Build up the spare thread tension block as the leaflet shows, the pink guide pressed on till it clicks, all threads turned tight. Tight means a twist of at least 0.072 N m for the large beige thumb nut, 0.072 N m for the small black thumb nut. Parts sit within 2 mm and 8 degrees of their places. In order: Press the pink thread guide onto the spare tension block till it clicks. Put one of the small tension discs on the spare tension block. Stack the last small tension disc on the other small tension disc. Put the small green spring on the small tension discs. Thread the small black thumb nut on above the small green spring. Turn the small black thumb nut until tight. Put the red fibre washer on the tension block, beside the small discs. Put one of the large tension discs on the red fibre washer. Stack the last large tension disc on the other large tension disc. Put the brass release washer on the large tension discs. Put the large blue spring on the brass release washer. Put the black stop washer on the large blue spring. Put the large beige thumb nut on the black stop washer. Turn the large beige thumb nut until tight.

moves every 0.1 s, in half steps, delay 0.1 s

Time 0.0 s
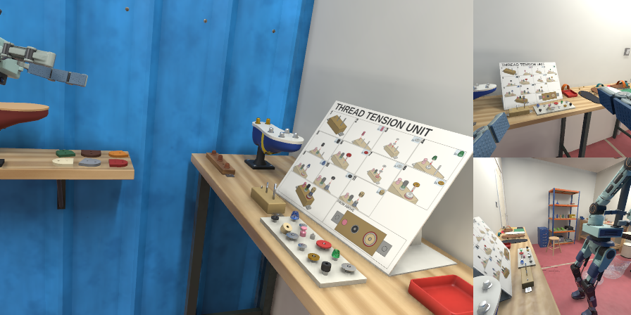C515 R423523444600507493495468405138e381441415

hold
B504499502
B514495509
B527490518
B539486525
B549483531
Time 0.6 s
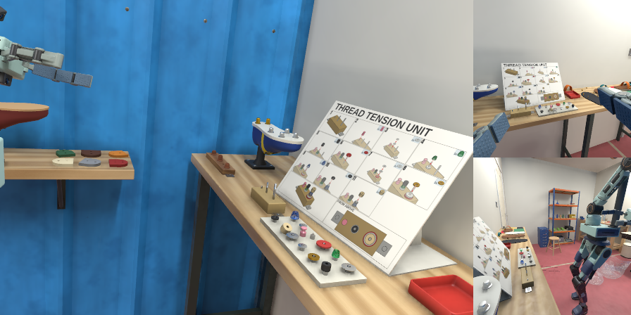C515 R430523443600506497500468405138e389441412

B555481535
B557481536
B555482535
B549483531
B539486525
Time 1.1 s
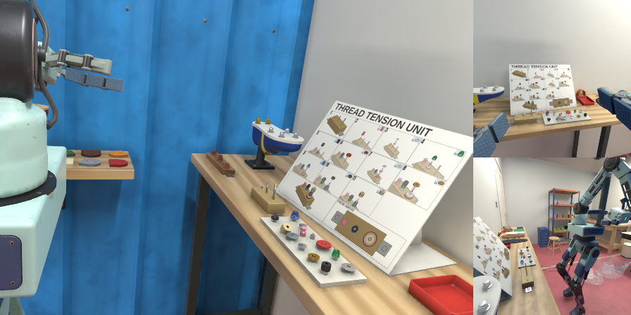C515 R450523442599507511512468406138e413441406

B528490518
B515495510
hold
hold
hold
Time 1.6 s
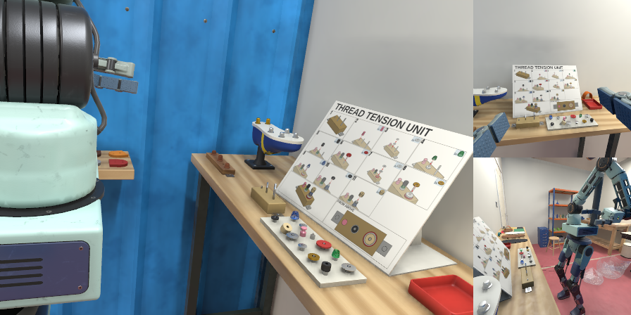C515 R454523443599507514516468406138e419441405

hold
hold
hold
R523510501493506510460
R548520500487512520460
R560524499485516526460
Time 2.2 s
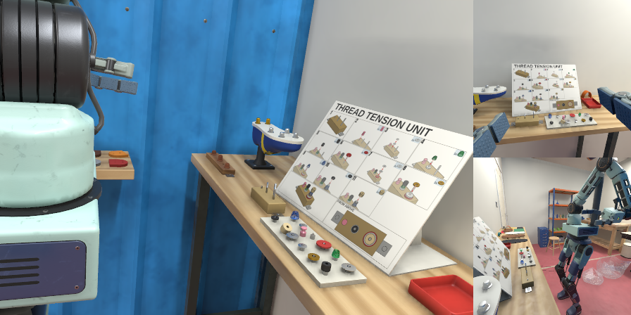C515 R457524443599512511514466407135e424439404

R562526497486516529460
R563526498488514530460
R566528498488514530460
R566528498489514531460
R567526501491512532460
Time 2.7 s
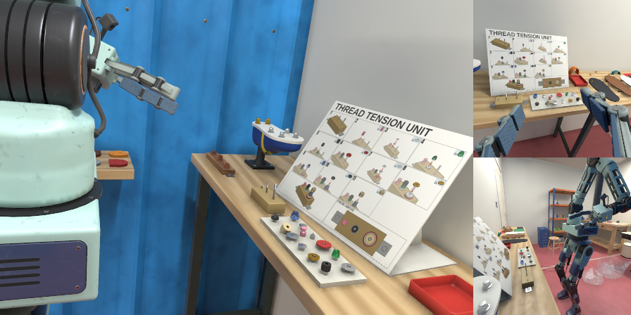C515 R475532442592539493511457410086e438433400

R569528497491510535460
R572528497494510534460
R572528497495508533469
R573530498497506534500
R573530498499506535500
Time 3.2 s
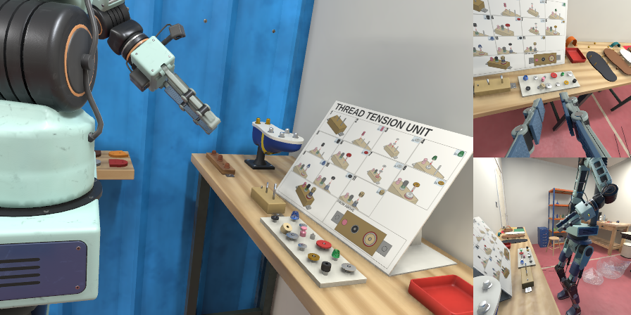C515 R495540441573565481516456412021e453429394

R577530495500506536500
R578532494503504535500
R578534494504502534500
R578534494506500535500
R578536494509500534500
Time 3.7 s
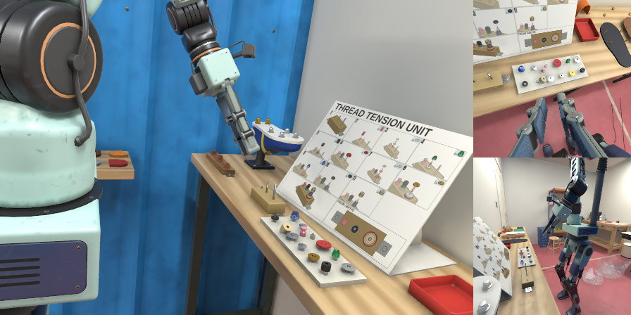C515 R518550439543588480527466410021e468430391

R579538492511498534500
R576542493511496534500
R574548493512494532500
R568554492515494531500
R558558492517492528500
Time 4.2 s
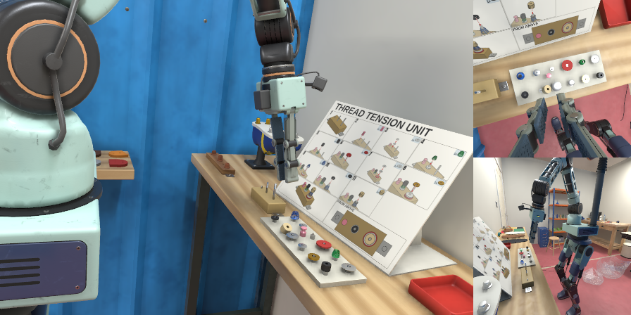C515 R537561437516598489536484408021e491437387

R548560493517492525500
R527554496511494517500
R508542498
R499522502
R500506500501500498500
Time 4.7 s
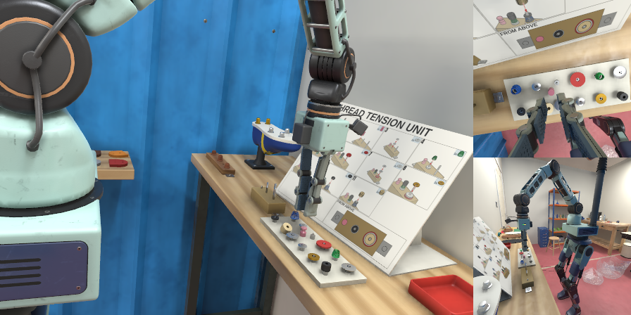C515 R545575436500600499542500409021e505446384

R501500498
hold
hold
hold
R500520500
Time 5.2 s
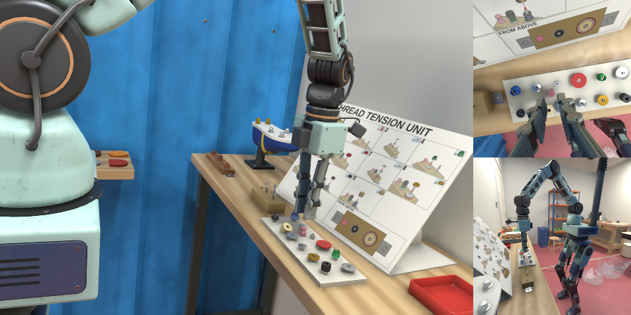C515 R545575436500600500542500409021e505446384

R500538500
R499540502
R499530502
R500520500
R500512500
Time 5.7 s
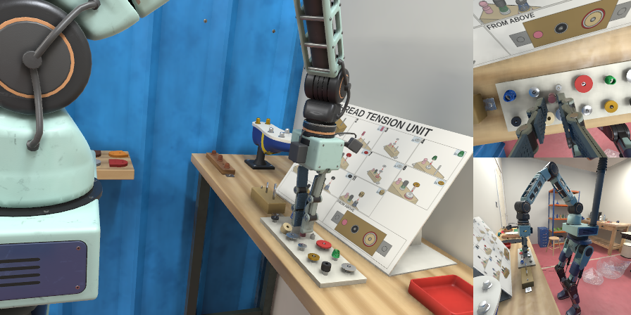C515 R545584436500600500542500409021e508451387

R500506500
hold
hold
R500498500500500500479
hold
R500500500
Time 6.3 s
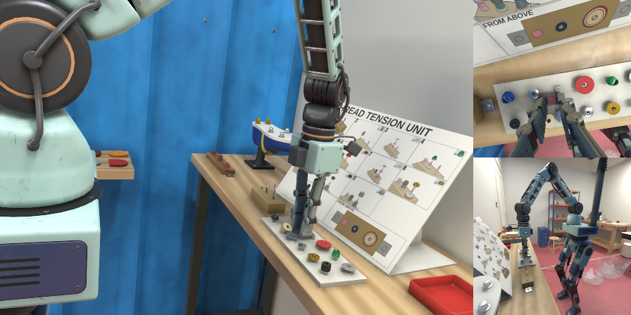C515 R545585436500600500542500409014e508451387

hold
hold
hold
R500496500
R500472500500502500500
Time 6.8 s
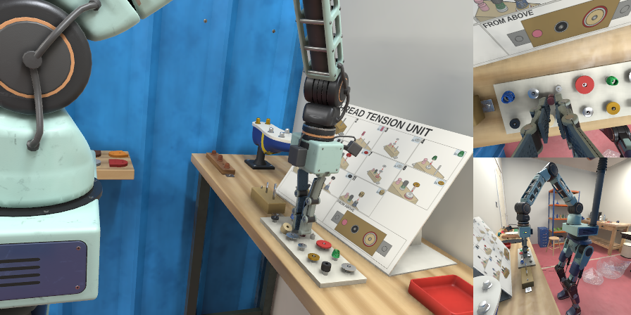C515 R545585436500600500542500409011e508451387

R499446502500510500500e476470489
R495432508502542501500e462466499
R490430522501574503500
R486438543499590502500
R481448562499594502500
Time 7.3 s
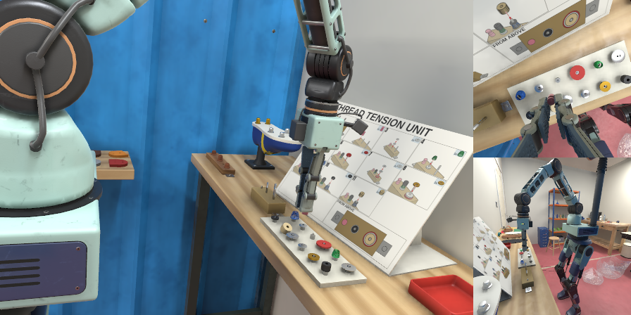C515 R544569440500600501503501400011e498443388

R475462575500594500500
R472474580502594501500
R472486582502594501500
R474494583502594501500
R475500582500592500500
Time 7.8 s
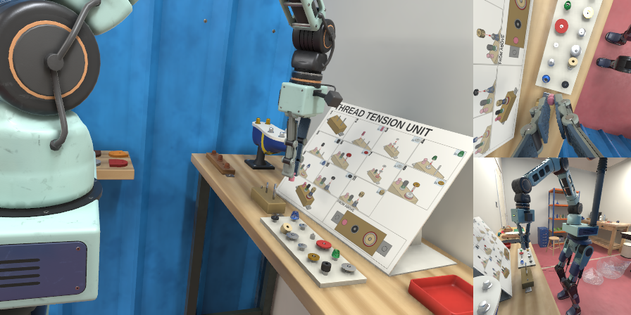C515 R537561461500600500424500435011e489447403

R475502582502594501500e468536563
R476504580502594501500
R476506577502592501500
R476510573502590501500
R478518567500584500500
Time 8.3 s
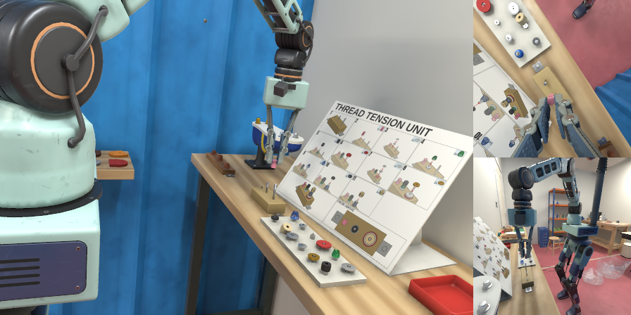C515 R531562483500600500402500518011e482458419

R487526546500556500500
R495530523503524499500
R498520506
R500506500
R500500500500500500500
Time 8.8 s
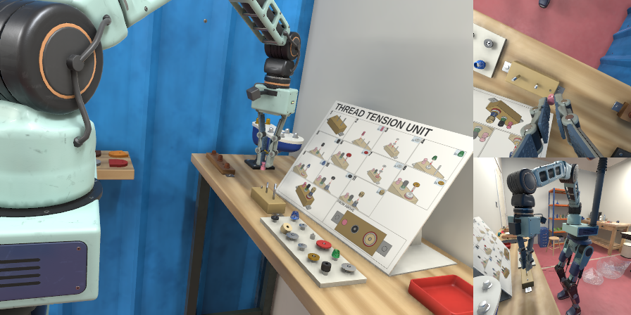C515 R528568491500600500414500550011e481465424

hold
R503504499
R506518499
R506536499
R504542501
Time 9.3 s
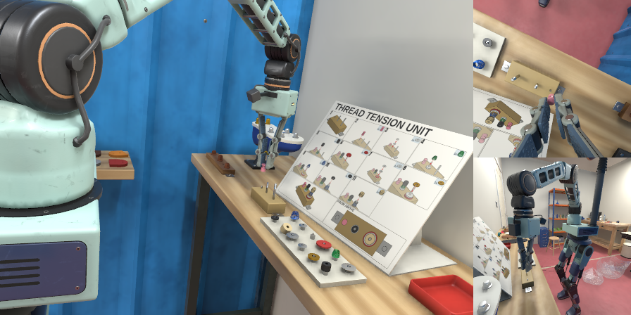C515 R529571491500600500414500550011e482467425

R502538501
R500520500
R498506499
hold
hold
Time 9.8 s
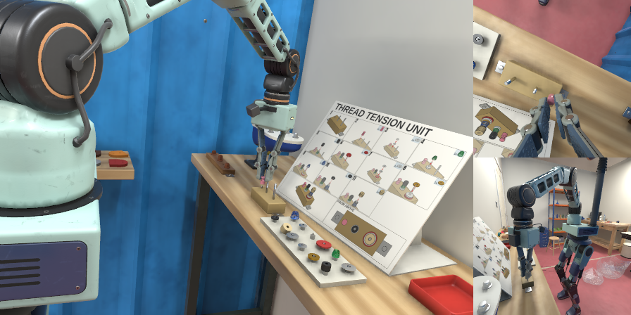C515 R529577491500600500414500550011e483469426

R499502502
R499506502
R499516502
R500522500
R500516500
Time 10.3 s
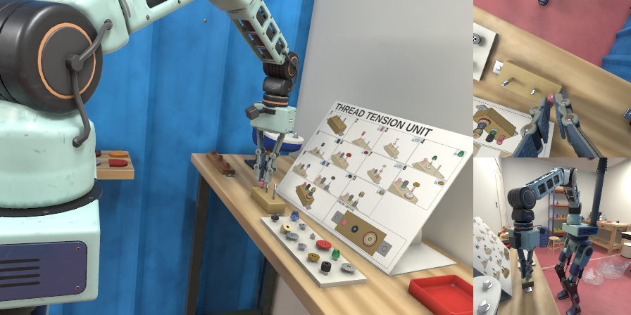C515 R529580491500600500414500550011e483471426

R500506500
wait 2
R500508500
R500512500
R500516500
R500522500
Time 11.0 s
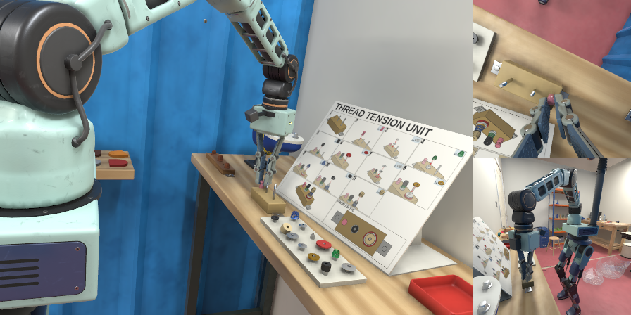C515 R529581491500600500414500550011e483471426

R500526500
R500528500
hold
hold
R500516500
R500508500
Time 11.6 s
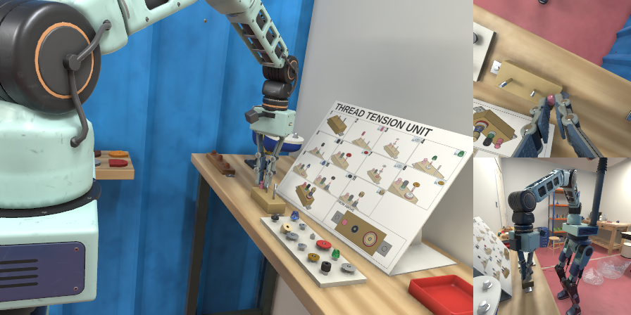C515 R529581491500600501414500550011e483472427

R498500499
R500496500
hold
hold
R500494500500500500514
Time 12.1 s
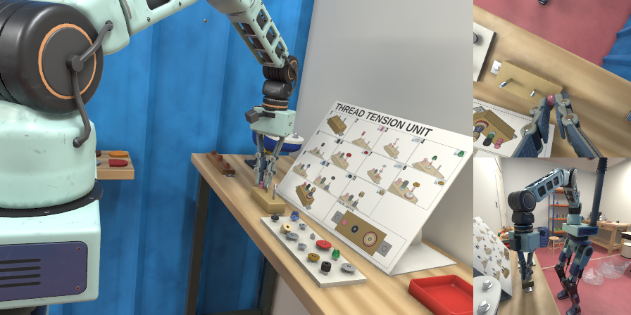C515 R529581491500600500414500550011e483471426

hold
hold
R500502500
R500486500
R498456499
